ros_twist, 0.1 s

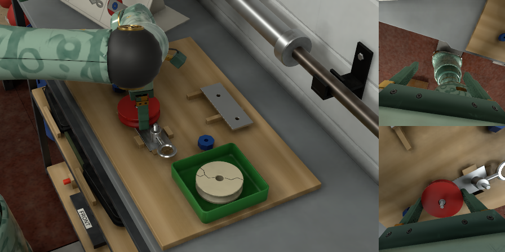R 448 -199 37, 3 2 -100, -31 -95 -2, 90. L 316 146 201, 0 0 -100, 0 -100 0, 110. Camera 14 -1127 909, 38 64 -67, 86 -50 2

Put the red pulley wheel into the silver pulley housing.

right_twist: {linear: {x: -0.002, y: 0.006, z: -0.006}, angular: {x: 0.00, y: 0.03, z: 0.00}}
right_gripper: {position: 0.100}
left_twist: {linear: {x: 0.000, y: 0.000, z: 0.000}, angular: {x: 0.00, y: 0.00, z: 0.00}}
left_gripper: {position: 0.110}
